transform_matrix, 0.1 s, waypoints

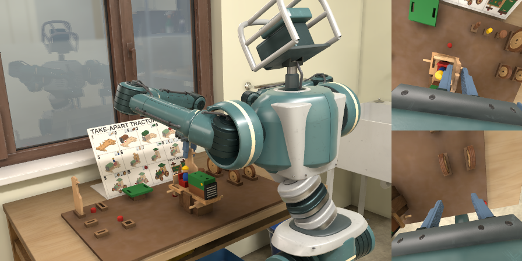R 379 -170 164, 0 0 -100, 1 -100 0, 62. L 450 78 192, 24 0 -97, 1 -100 0, 20. Base. Camera -710 852 640, 79 -55 -25, -58 -81 -4
right matrix: 1.000 0.006 0.003 0.379 0.006 -1.000 0.004 -0.170 0.003 -0.004 -1.000 0.164; gripper: 0.062
left matrix: 0.971 0.008 0.240 0.450 0.007 -1.000 0.004 0.078 0.240 -0.002 -0.971 0.192; gripper: 0.020
base: 0.000 0.000 0.000

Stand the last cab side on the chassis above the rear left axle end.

right matrix: 1.000 0.006 -0.001 0.378 0.006 -1.000 -0.005 -0.170 -0.001 0.005 -1.000 0.164
left matrix: 0.972 0.001 0.237 0.452 0.001 -1.000 0.000 0.083 0.237 0.000 -0.972 0.235
